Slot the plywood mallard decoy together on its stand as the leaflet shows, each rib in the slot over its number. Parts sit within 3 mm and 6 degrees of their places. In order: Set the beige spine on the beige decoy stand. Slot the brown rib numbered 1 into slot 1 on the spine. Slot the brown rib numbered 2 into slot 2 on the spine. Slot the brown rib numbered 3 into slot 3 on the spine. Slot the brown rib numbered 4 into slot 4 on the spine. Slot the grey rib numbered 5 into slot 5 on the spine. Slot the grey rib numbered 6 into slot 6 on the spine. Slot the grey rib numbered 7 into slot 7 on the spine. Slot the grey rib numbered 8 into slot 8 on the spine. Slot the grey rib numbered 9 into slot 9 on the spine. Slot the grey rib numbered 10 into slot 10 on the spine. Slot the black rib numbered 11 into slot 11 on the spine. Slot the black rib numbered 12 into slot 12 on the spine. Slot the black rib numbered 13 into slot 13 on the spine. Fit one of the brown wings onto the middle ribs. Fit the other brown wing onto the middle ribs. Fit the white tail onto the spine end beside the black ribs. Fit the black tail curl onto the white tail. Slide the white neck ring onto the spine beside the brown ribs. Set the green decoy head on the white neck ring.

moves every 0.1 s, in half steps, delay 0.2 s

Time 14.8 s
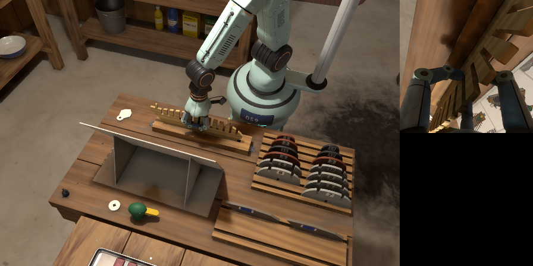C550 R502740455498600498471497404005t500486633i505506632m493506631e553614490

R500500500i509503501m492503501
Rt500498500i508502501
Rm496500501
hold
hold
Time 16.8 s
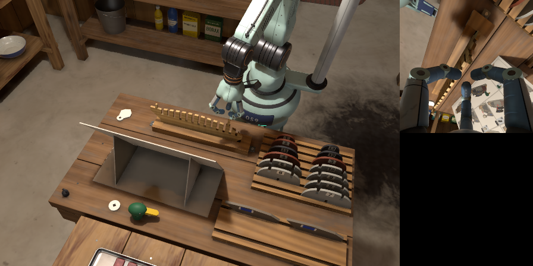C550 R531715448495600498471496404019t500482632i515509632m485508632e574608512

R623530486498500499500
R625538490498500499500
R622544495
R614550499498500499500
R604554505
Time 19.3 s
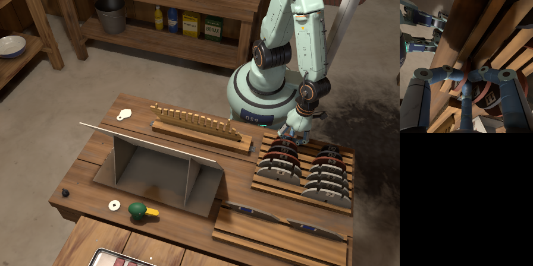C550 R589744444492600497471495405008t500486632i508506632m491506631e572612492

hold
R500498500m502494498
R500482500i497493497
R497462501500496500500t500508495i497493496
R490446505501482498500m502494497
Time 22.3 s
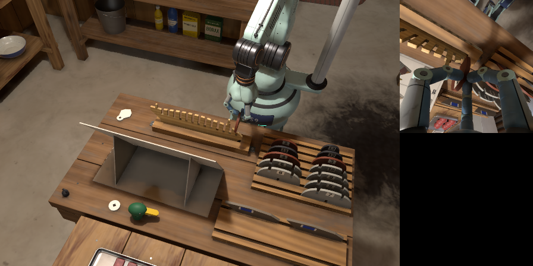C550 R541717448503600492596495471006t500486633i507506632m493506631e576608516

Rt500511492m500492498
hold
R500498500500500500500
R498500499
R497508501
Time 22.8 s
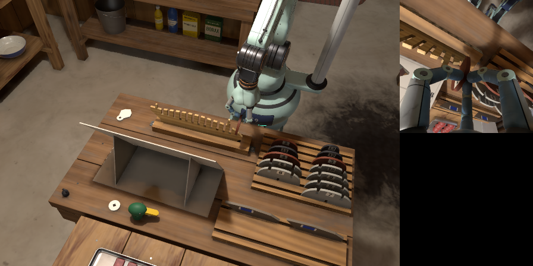C550 R542720448500600495596499471006t500486633i507506632m493506631e574608515

R495514504
R496522502498500499500
R497530501
R499538502
R500542500
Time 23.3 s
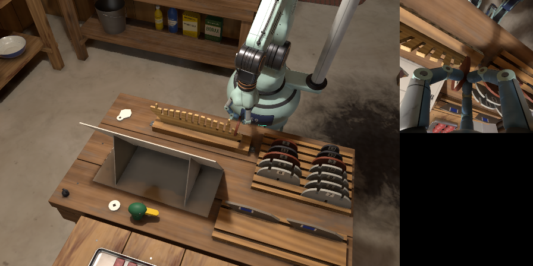C550 R541723448500600494596498471006t500486633i507506632m493506631e574608513

R500544500
R500540500
R500530500
R500522500
R502512501
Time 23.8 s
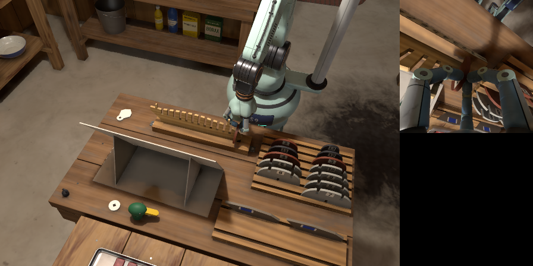C550 R541734448500600494596498471006t500486633i507506632m493506631e569609505

hold
hold
hold
Rt500506496i499496498m500497499
Rt500499500i499500500m501500500
Rt500498500i502501500m498501500
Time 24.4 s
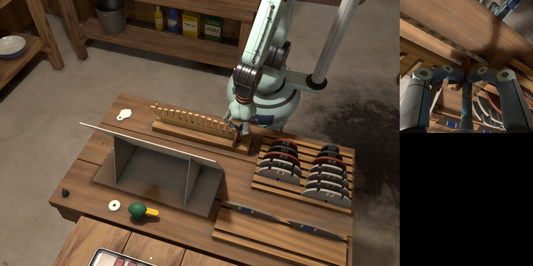C550 R541737448500600494596498471006t500486633i507506632m492506631e568609503

Rt500496500i504502500m496502500
Rt500496500i504502500m496502500
hold
Rt500500499i504502501m496501501
Rt500501500i504501501
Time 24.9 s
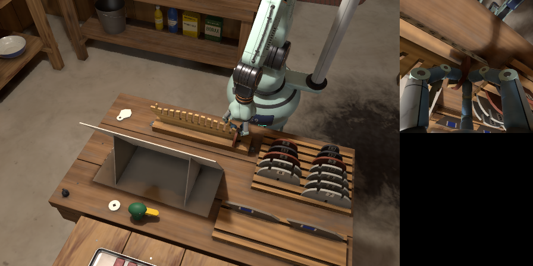C550 R541737448500600494596498471013t500482633i510508632m490508631e568609503

R500490500
R500470500i502500500
R500454500500504500500m499500500
R506448499501510498500
R518450495500522496500i501500500m499500500
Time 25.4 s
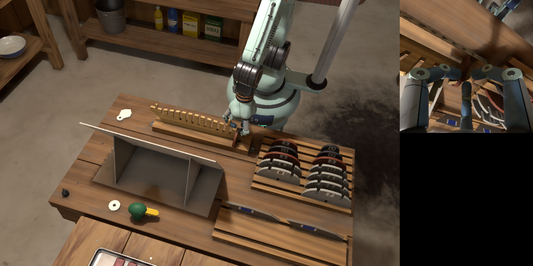C550 R541734448500600494596498471019t500482633i514509633m486509632e570609505

R536456488500542493500
R550468485501556491500
R556480483502560489500
R554488482503562488500
R550496482503562488500
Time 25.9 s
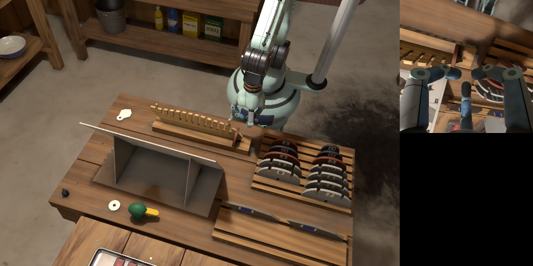C550 R548722446502600494583495444020t500482633i515509633m485509632e573608515

R550502485506564487500
R550504485506562487500
R548508483505562489500
R550514485505564489500
R552522486508564488500
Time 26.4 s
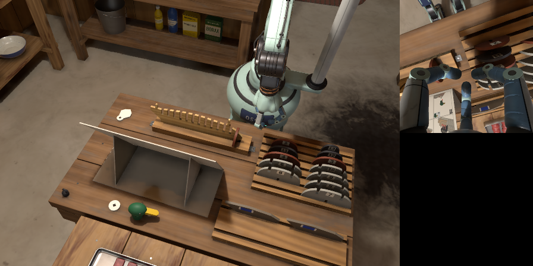C550 R562721442509599495537492407020t500482633i516509633m485509632e571608515

R555528485508562488500
R548532488506552490500
R535536494505538492500
R519528496503522495500
R507514497499508497500
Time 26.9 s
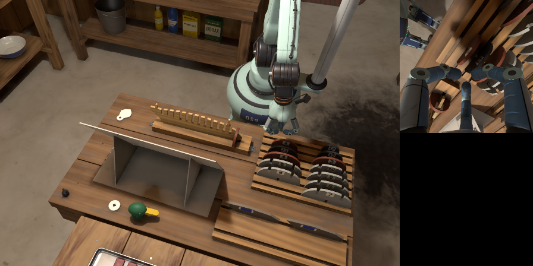C550 R576727438515599496481498402020t500482633i516509633m485509632e568609507

hold
hold
R500500500500500500500
R500500500
hold
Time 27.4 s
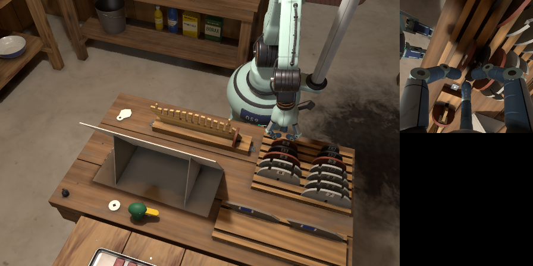C550 R579731438517598495471500404020t500482633i516509633m485509632e568609504

R500510500
R502532501
R502544501
R502542501
R500528500t500505500i496497500m504498500
R499512502
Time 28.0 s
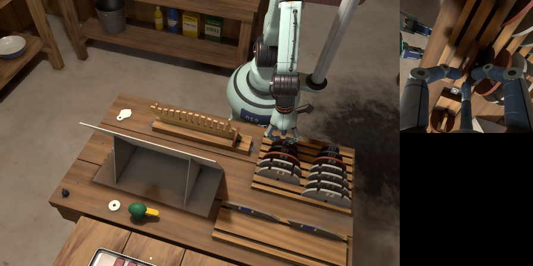C550 R579736438517598495471500404020t500482633i516509633m485509632e568610499

Rt500505500i495498500m504498500
Rt500499500i500500499m504497500
Rt500502497i496498497m503498497
Rt500506495i493495494m506495494
Rt500509494i490494493m508494492
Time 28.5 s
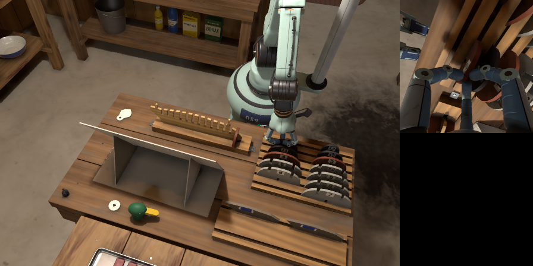C550 R579740438517598495471500404012t500486633i512507633m489507633e568611496

Ri493495495m507494495
Ri495494497
Rt500508495i497494497m504494496
Rm504493496
hold
R500490500t500509495i498493497
R500472500
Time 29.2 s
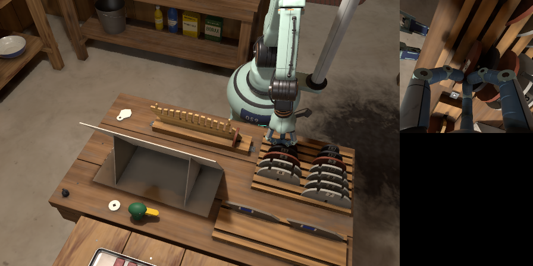C550 R579740438517598495471500404006t500486632i506506630m493506630e568611496

R496452500500490500500
R485434502501474503500m503492496
R470430502500458504500
R455436504500446504500
R445444505501438503500i499492497
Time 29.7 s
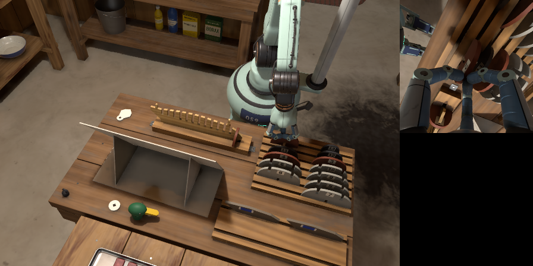C550 R578730438516599496480499402006t500487632i506506630m493506631e568609504

R442454506501436503500
R442462506501438503500
R440466505499436502500t500509494m502492496
R440468505500436500500
R439470506503436499500
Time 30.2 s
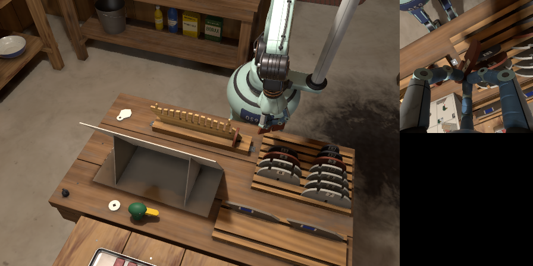C550 R563716440514599503534498406006t500486632i507506630m493506631e570608510

R436472507503438499500i500492498m501491496
R429472507501436498500
R426476508501440498500
R425480507502446497500
R436490507502458497500
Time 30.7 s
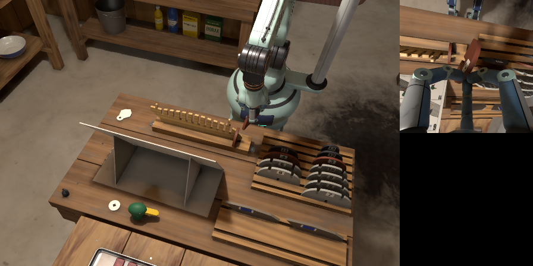C550 R546707441512599511581496442006t500486633i506506631m493506631e570609507

R459506505501476498500
R482512503502490501500
R494506501
hold
hold
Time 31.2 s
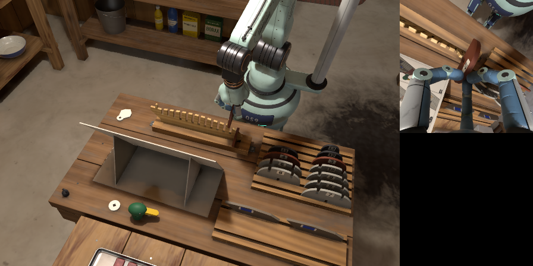C550 R532706443511598515595494471006t500486633i506506631m493506631e567610501

R501508498t500510493i501492498
R502516497503500499500
R504520498
R504524498
R501532498500502500500
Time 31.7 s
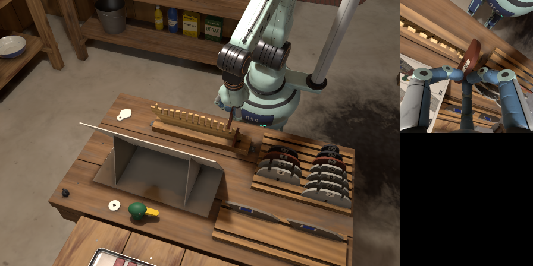C550 R533707443510598516595495471006t500486633i506506631m493506631e567610500

R500540500
R499546502
R500548500
R500548500
R500548500
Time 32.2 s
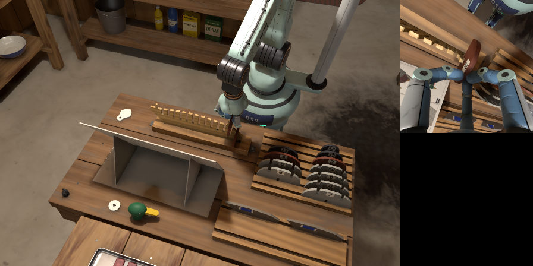C550 R533717442511598517595495470006t500486633i507506631m493506631e564611496

R500548500
R500546500
R501538503
R502532504t500508496i495495495m506495495
R501522506
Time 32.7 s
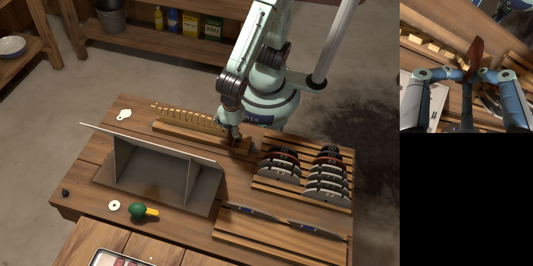C550 R533729442510598517595495470006t500486631i507506630m493506630e561613490

hold
hold
hold
R503486502
R503470502
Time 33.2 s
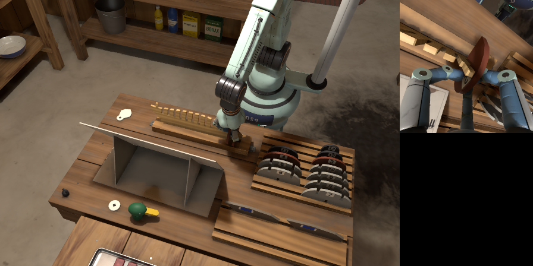C550 R533733442510598517595495470006t500486631i506507629m493507630e559614488

R503462502
R503460502
R502458501
R504458500
R518466502501508503500
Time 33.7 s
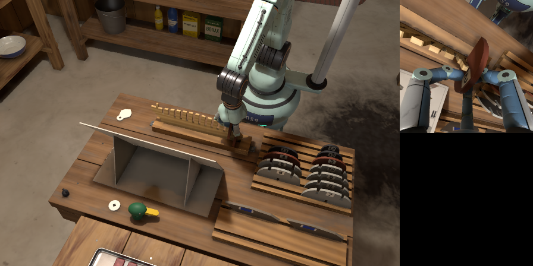C550 R533726443510598517595495470006t500486632i506507629m493506630e562612492

R537474502498520506500
R563486502498536511500
R584498502498552515500
R592508501495560516500
R584514502492562516500
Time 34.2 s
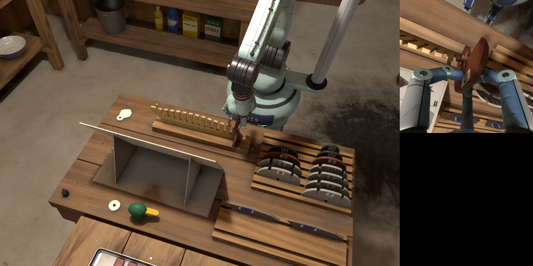C550 R541718443508599514590499456005t500486632i506507629m493506630e567610501

R579516503493566515500
R576518503491566513500
R576522503490566512500
R576526503488566511500
R576530503486564510500
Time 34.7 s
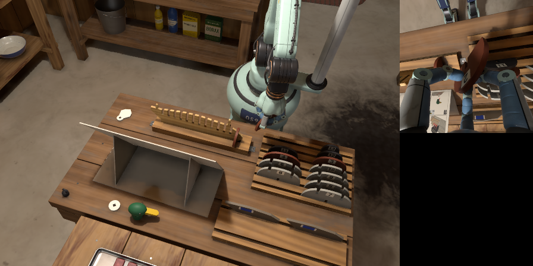C550 R564721444497600507549508413005t500486632i506507629m493506630e569608510

R578536500485564509500
R579546496484562506500
R574554495485554505500
R552554497491538504500
R526546500494522501500
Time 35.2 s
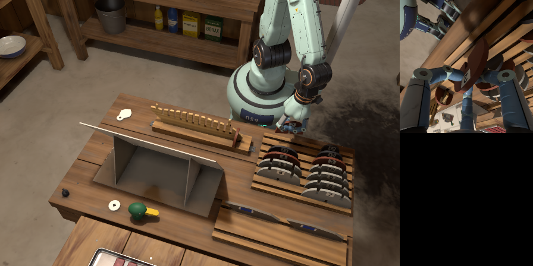C550 R584730444487599499490497400005t500486632i506507629m493506630e568609504

R507526500
R502508501498502499500
hold
R500500500
hold
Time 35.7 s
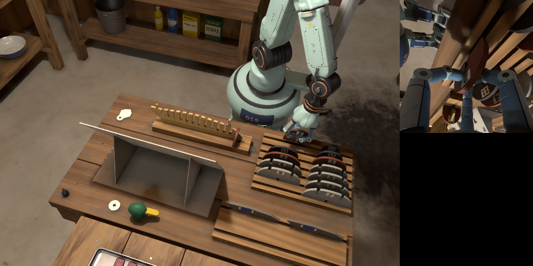C550 R591740444484599496471492405005t500486632i506507629m494506630e572611494

R497502498502500497500
R496504495503500495500
R496508495504500493500
R497512498505500496500
R498516499504500498500
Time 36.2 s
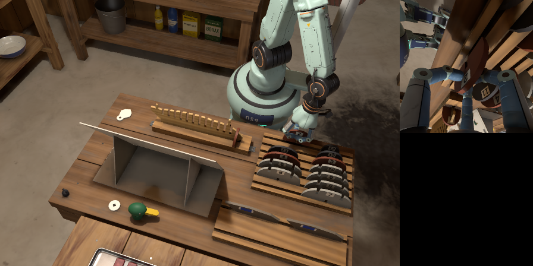C550 R591740443486599497471493404005t500486632i506507629m494506630e572611493

R500518500
R500520500
R502520501
R501514503
R500504500
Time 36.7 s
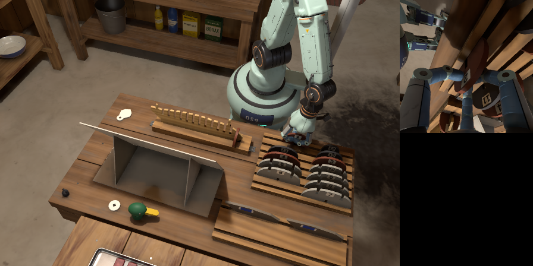C550 R590745443489599500471497404005t500486632i506507629m493506630e573612489

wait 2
Rt500506497i497496497m504496497
Rt500502499i499498499m501498499
Rt500499500i501501500m499501500
Rt500497500i503502500m497502500
Rt500495500i505503500m495503500
Rt500494500i507502501m493502501
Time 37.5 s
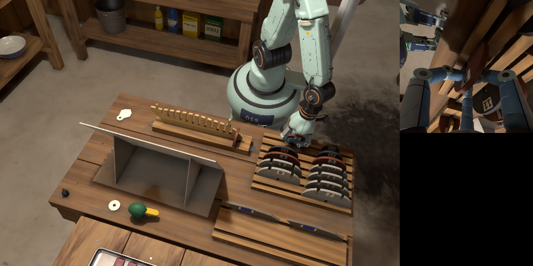C550 R591746443489599500471497404007t500486632i506507630m493507630e574613488

Rt500497500i507501502m494501502
Ri505501502m495501502
R500496500t500501500i503500502
R500478500
R500458500i501500501
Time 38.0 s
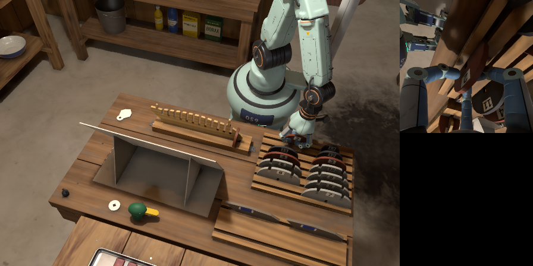C550 R591746443489599500471497404021t500480632i515509631m485509632e574613488

R497448501
R490446501t500498500i502501500m498501500
R467446500
R437448502i502501500
R409450506501500498500
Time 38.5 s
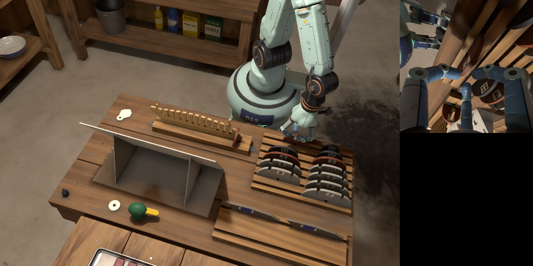C550 R590735443489599500471496404023t500480632i516510632m484510632e570610497

R390456508
R381462512
R378468513500500500500
R374474515501500498500
R373480516503502499500
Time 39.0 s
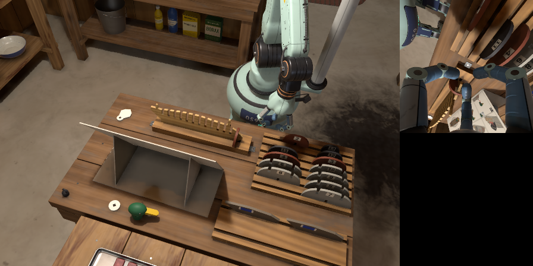C550 R565723445491600500471497404026t500479632i518511633m482511632e568608514

R372484518
R374490519502500501500
R375496522503500499500
R375500522
R383508523
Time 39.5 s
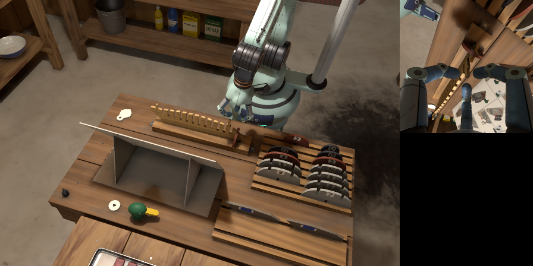C550 R532717449495600500471499404026t500479632i518511633m482511632e573608511

R396516522
R428520516
R460522510502500501500
R483516504
hold
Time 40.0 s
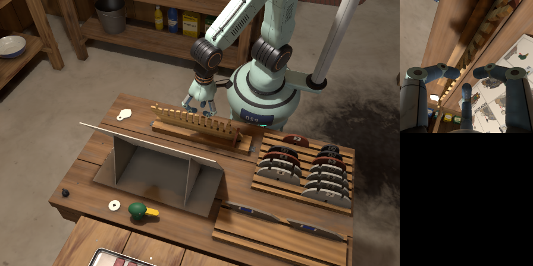C550 R504719454496600501471500404027t500479632i518511633m482511632e564610499

hold
hold
R506518499501500503500
R509536496
R505546496
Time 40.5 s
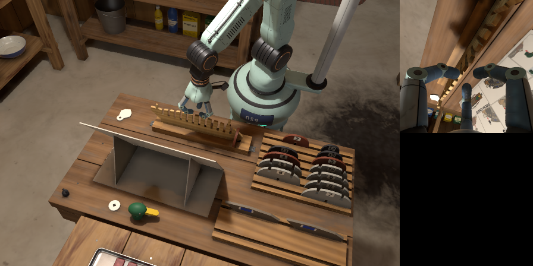C550 R502721455495600501471500404027t500479632i518511633m482511632e562611498

R500552500
R497556501
R497554501
R497544501
R497532501
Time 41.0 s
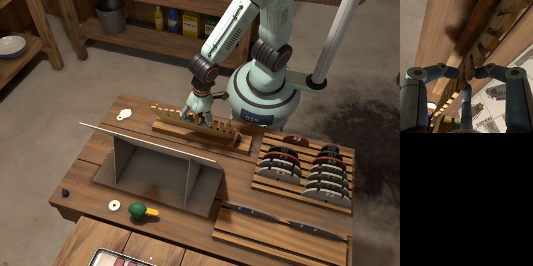C550 R503734454494600502471500404027t500479632i518511633m482511632e557613493

R500518500
hold
hold
Rt500505500i496498500m504497500
hold
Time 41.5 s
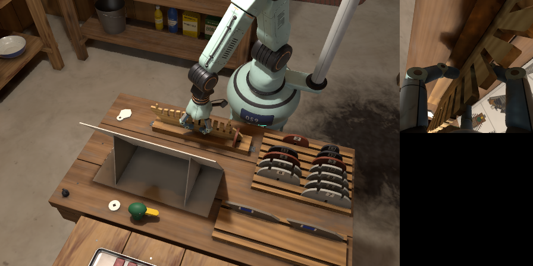C550 R502742454494600502471500404027t500479632i518511633m482511632e552615489

Rt500505500i496497500
Rt500504500i496497500m504498500
Ri496497500m504498500
Rt500503500i496498500m504498500
Rt500498500i495497500m504497500
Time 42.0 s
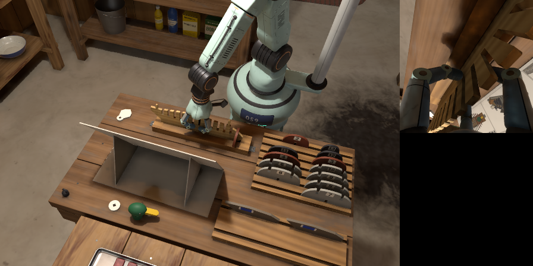C550 R502741454494600502471500404015t500485632i513508633m487508632e552615489

Ri495497499m499500500
Ri495497499
Ri495497499
Ri495497500
Rt500506497i494495494m508495495
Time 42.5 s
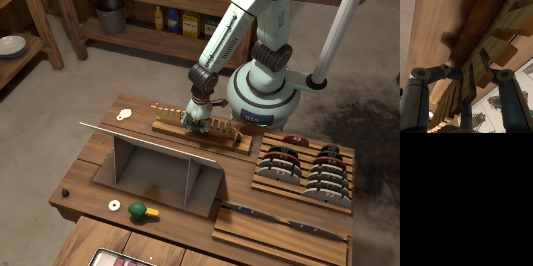C550 R502741454494600502471500404011t500483633i507505633m488507633e553615489

Rt500512493i488492487m515491489
Rt500516489i484489481m519489484
Rt500514490i485489483m516491486
R502498501497500501500t500515490i484488483m517490485
R502498501496500502500
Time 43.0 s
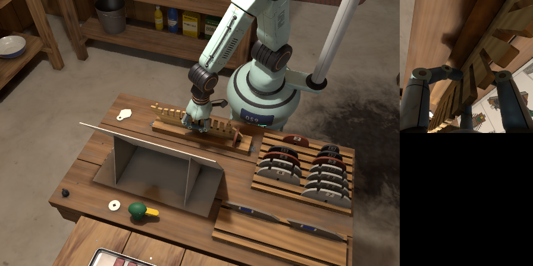C550 R502742454494600502471500404005t500485632i504505631m492505631e552615489

R506498499
R509498496
R511498498
R511500498
R509500496
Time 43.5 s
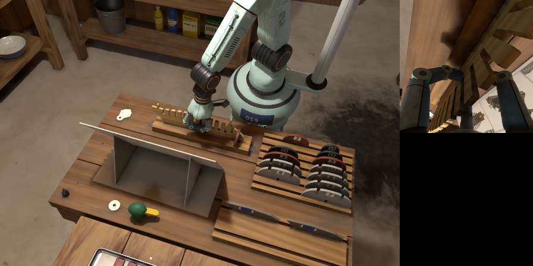C550 R504741454493600500471498404004t500486632i504505632m493505631e554614490

R507500497
hold
hold
R500502500
R500504500
R500504500498500499500
